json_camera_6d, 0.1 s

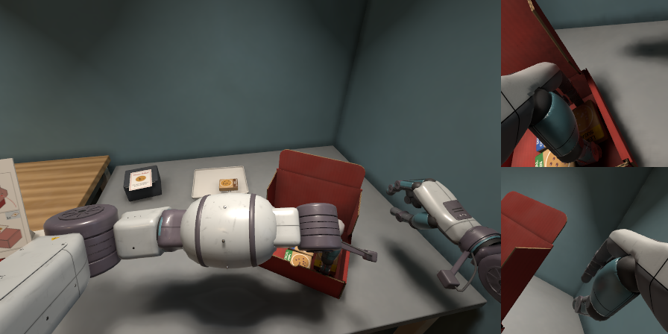R 369 88 589, -12 11 99, -12 -99 10, 15, tips 22 33 153, 23 83 155, 9 54 93. L 214 248 640, 8 84 53, -42 51 -75, 49, tips 21 -10 153, 21 -104 155, 9 -56 78. Base. Head 5 34. Camera 601, 0 -83 -56
{"right": {"position": [0.369, 0.088, 0.589], "rotation": [-0.986, 0.104, -0.133, -0.118, -0.988, 0.100], "gripper": 0.015, "thumb": [0.022, 0.033, 0.153], "index": [0.023, 0.083, 0.155], "middle": [0.009, 0.054, 0.093]}, "left": {"position": [0.214, 0.248, 0.640], "rotation": [0.905, 0.157, -0.395, -0.417, 0.512, -0.751], "gripper": 0.049, "thumb": [0.021, -0.010, 0.153], "index": [0.021, -0.104, 0.155], "middle": [0.009, -0.056, 0.078]}, "base": [0.000, 0.000, 0.000], "head": [0.087, 0.595]}

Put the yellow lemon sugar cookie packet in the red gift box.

{"right": {"position": [0.369, 0.088, 0.589], "rotation": [-0.986, 0.104, -0.133, -0.118, -0.988, 0.100], "gripper": 0.015, "thumb": [0.021, 0.034, 0.153], "index": [0.023, 0.083, 0.155], "middle": [0.009, 0.054, 0.093]}, "left": {"position": [0.209, 0.215, 0.617], "rotation": [0.905, 0.158, -0.395, -0.417, 0.511, -0.752], "gripper": 0.055, "thumb": [0.021, -0.005, 0.153], "index": [0.021, -0.109, 0.155], "middle": [0.009, -0.055, 0.081]}, "base": [0.000, 0.000, 0.000], "head": [0.087, 0.596]}
